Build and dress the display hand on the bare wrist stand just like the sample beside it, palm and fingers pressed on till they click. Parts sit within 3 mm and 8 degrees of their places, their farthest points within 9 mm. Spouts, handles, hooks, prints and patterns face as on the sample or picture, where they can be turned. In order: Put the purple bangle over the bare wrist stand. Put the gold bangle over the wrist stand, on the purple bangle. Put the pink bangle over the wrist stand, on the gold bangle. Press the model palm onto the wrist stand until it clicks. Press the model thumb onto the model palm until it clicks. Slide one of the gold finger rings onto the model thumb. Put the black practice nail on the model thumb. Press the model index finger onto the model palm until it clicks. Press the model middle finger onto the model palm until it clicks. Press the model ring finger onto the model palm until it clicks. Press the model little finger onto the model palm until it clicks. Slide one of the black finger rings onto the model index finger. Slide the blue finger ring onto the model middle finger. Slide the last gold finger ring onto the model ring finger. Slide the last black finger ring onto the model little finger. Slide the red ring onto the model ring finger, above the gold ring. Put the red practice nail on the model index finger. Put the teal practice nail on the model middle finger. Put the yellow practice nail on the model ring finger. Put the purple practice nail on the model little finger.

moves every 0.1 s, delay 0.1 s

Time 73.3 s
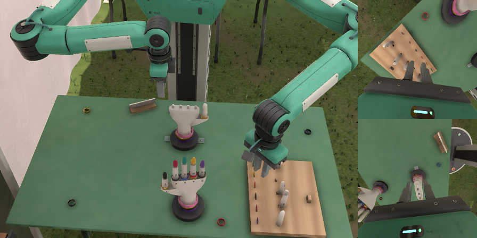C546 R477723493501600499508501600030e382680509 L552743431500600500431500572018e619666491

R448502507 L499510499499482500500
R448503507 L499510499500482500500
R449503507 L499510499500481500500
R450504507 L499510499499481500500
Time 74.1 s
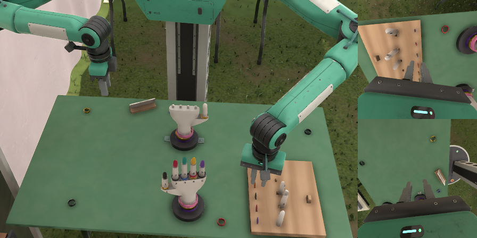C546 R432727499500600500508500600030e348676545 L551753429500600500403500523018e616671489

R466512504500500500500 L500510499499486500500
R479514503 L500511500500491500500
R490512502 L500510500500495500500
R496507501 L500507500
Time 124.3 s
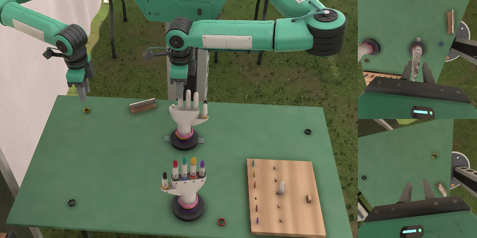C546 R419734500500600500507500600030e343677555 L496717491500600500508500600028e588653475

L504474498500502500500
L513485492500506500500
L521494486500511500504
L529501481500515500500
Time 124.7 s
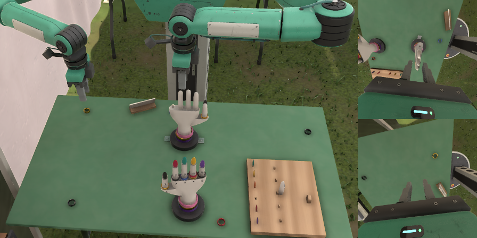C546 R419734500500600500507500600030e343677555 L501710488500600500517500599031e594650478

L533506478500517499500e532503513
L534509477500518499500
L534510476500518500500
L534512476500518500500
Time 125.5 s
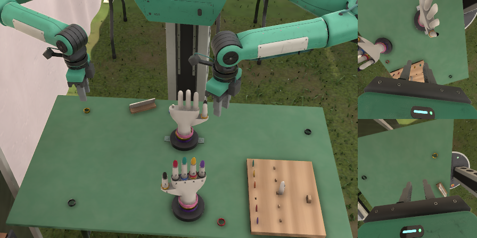C546 R419734500500600500507500600030e343677555 L529719466500600500565500576032e619657491

L534514477500518500500
L534514477500518500500e514504512
L534515477500518500500e511503510
L533516477499518500500
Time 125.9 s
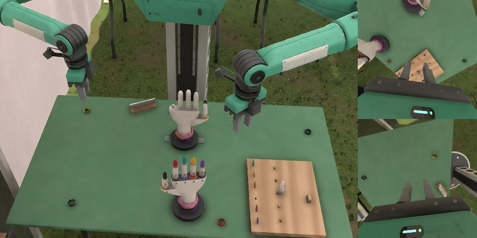C546 R419734500500600500507500600030e343677555 L543726455500600501583500556032e626659497

L533517477499518499500
L533516477500518499500
L533517477500518500500
L533519478500518500500
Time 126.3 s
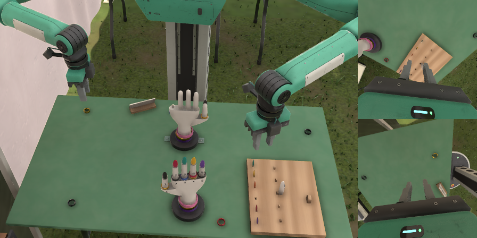C546 R419734500500600500507500600030e344677555 L557734444500600500595500531032e630662501

L532521479500518500500
L528521481499516500500
L523521484499513500500
L514519491500508499500
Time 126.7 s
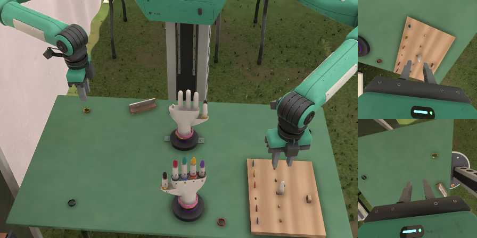C546 R419734500500600500507500600030e343677555 L570743435499600500600501508032e631666502

L505516497
L501510500
L500504501499500500500
hold
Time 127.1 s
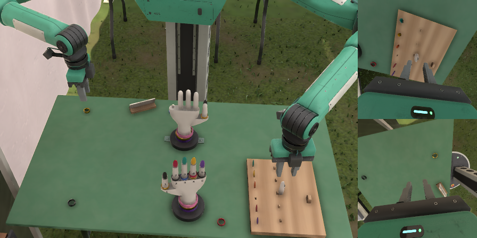C546 R419734500500600500507500600030e344677555 L571749434500600500600500505032e630668501

hold
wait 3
L499499501
hold
L499499501
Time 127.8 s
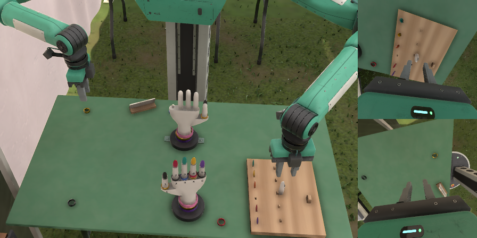C546 R419734500500600500507500600030e344677555 L570749434500600500600500505032e630668501

hold
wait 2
L500509499
L499520497e491506491
L499528498
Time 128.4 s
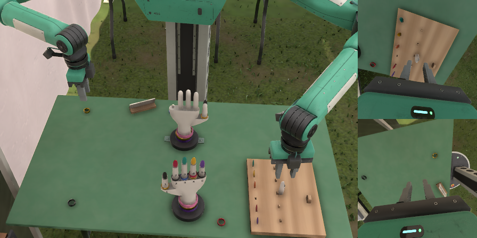C546 R419734500500600500507500600030e343677555 L570753433500600500600500506032e629669500

L499528500
L501524501
L501517502
L500508501
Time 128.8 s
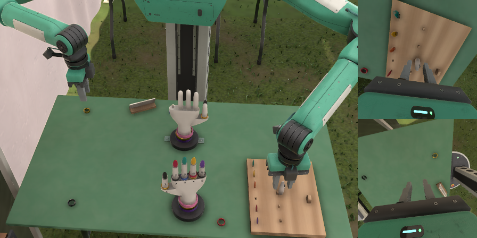C546 R419734500500600500507500600030e343678555 L570764433500600500600500506032e627673499

hold
hold
L500499501500500500468
hold
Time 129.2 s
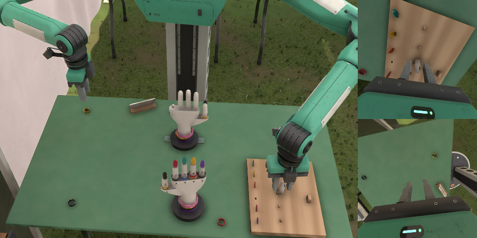C546 R419734500500600500507500600030e343678555 L570765433500600500600500506021e627674498

hold
hold
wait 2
L500490501
L498481502500499500500
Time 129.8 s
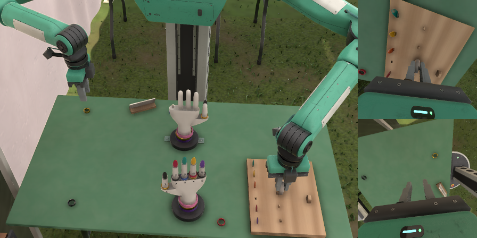C546 R419734500500600500507500600030e343678555 L570764433500600500600500506013e627673499

L490473508500494500500
L480468514500490500500
L472466520500486500500
L467466524500483500500
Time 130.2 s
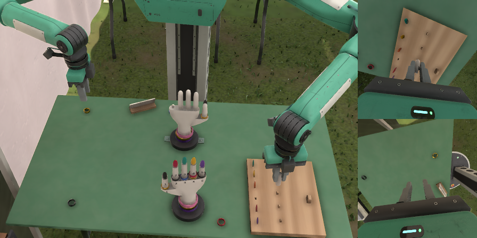C546 R419734500500600500507500600030e343678555 L564752437500600500599500516013e628669499

L464467526500482500500e495486494
L463468525500482500500
L463470526500481500500
L463471526500481501500
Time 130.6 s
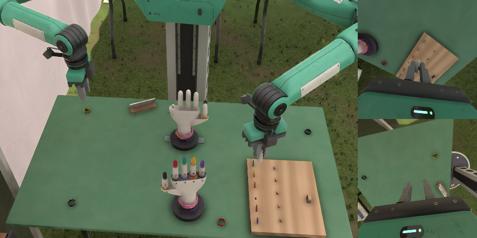C546 R419734500500600500507500600030e343677555 L549739448501600500591500542013e626664497

L463471526500481501500
L463473527500481501500
L463474526500482500500
L463473526500482500500e477488483
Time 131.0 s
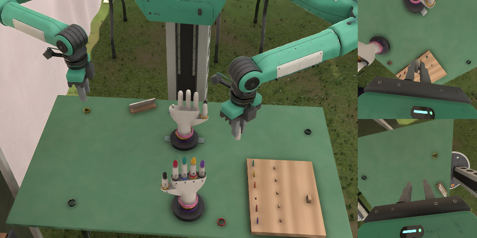C546 R419734500500600500507500600030e344677555 L533727460500600499575500566013e619660491

L463474527501481501500e475486483
L464475526500481501500
L464476526500481501500
L464478527500481500500
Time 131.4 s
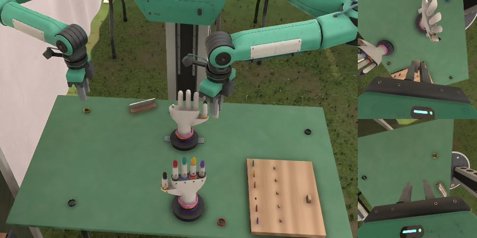C546 R419734500500600500507500600030e344677555 L518716471500600499554500584013e608654484

L464479526500481500500
L463480526500482501500e464487485
L465483526500482501500e464486487
L467487525500483501500e464488489
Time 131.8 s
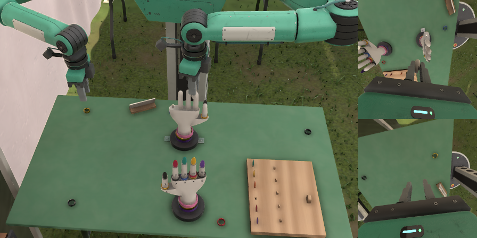C546 R419734500500600500507500600030e344677555 L502707483500600499529500596013e593648478

L472495521501485501500
L478503516500488500500
L487516511500493500500
L495528506500497501500
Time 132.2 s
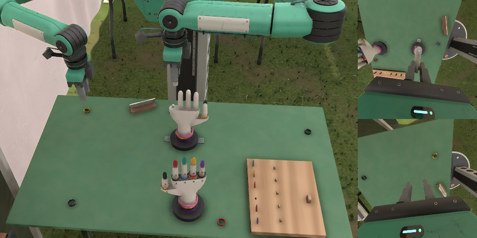C546 R419734500500600500507500600030e343677555 L491707491501600500508500600013e581648474

L501536502
L502537501
L502530501
L501520501
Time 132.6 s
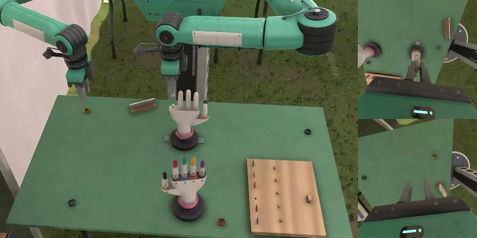C546 R419734500500600500507500600030e343677555 L490722492500600500507500600013e580657473

L501510501
L501504501
L501501501
hold
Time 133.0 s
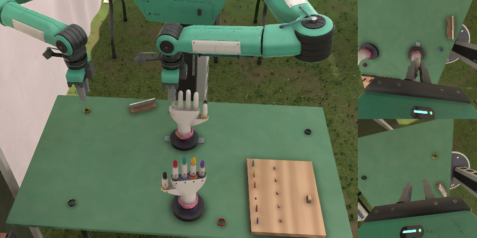C546 R419734500500600500507500600030e343677555 L490726492500600500507500600013e580659473

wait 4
L502499501
hold
hold
hold
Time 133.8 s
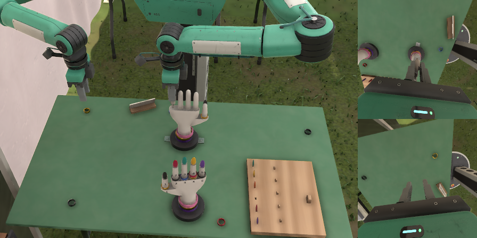C546 R419734500500600500507500600030e343677555 L490726492500600500507500600013e581659473

L501502500500501500500
L501504500
L501505500500501500500
L501504501
L501503501
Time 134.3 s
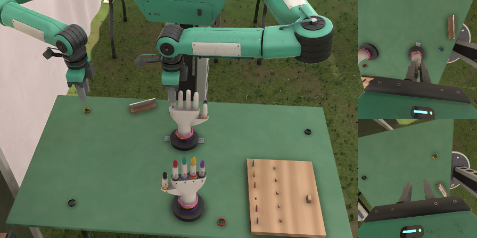C546 R419734500500600500507500600030e343677555 L490728491500600500508500600013e580660473

hold
hold
hold
L501506501
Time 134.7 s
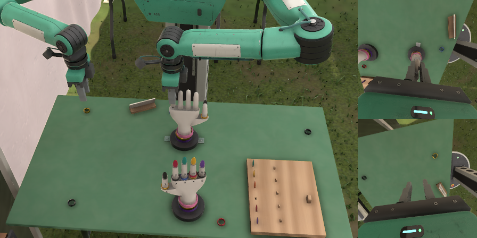C546 R419734500500600500507500600030e343677555 L490729491500600500508500600013e580660473

L501513501
L501516501e496507500
L502520501
L502521501
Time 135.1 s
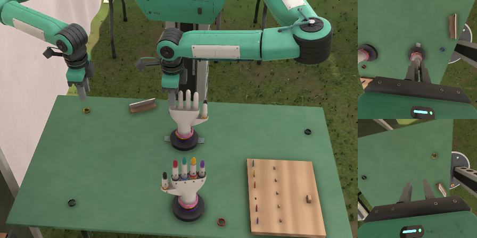C546 R419734500500600500507500600030e344676555 L490731492500600499508501600013e580661473

L502519501
L502511501
L502502501501500500500
L501498501
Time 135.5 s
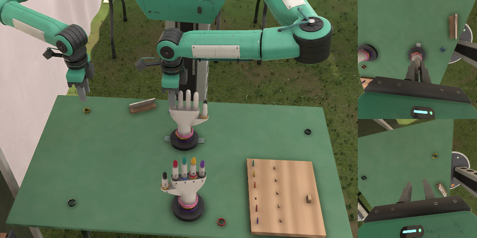C546 R419734500500600500507500600030e344677555 L490731491500600499508501600013e580661473

L501497501
L501496501
hold
hold
L501496501501500500515
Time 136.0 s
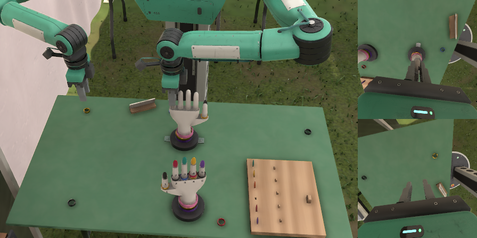C546 R419734500500600500507500600030e344677555 L490731491500600499508501600013e580661473

hold
hold
hold
L501499501500500500500
